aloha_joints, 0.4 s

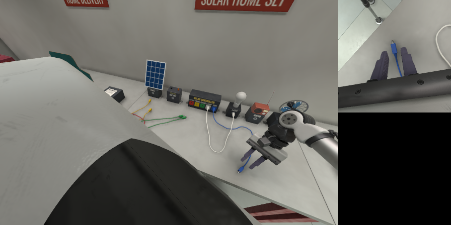R joints 68 98 -90 114 120 -100 -121, 587 -59 59, -42 10 -90, 21 98 1, 26. Torso joints 597. Base. Camera 229 55 540, 51 48 -71, 69 -73 0
[1.182, 1.713, -1.575, 1.994, 2.087, -1.739, -2.105, 0.24, 0.597, 0.000, 0.000, 0.000]

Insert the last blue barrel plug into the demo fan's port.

[1.183, 1.705, -1.580, 1.997, 2.075, -1.737, -2.106, 0.24, 0.597, 0.000, 0.000, 0.000]
